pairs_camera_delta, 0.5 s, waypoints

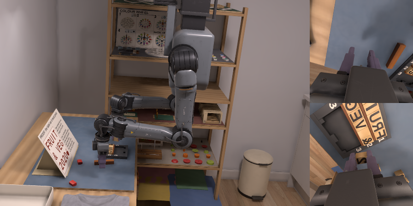R -215 191 1928, -8 94 34, -97 -15 19, 27. L -251 286 1631, -8 94 33, -25 -34 91, 34. Base. Camera 920, 8 -94 -33

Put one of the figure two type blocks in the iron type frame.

R: position x=+22 y=+14 z=-23 rotation rx=+1.0 ry=-15.0 rz=-5.7 grip=-10 | L: position x=+0 y=+0 z=+0 | base forward=+0 left=+0 turn_left=+0.0
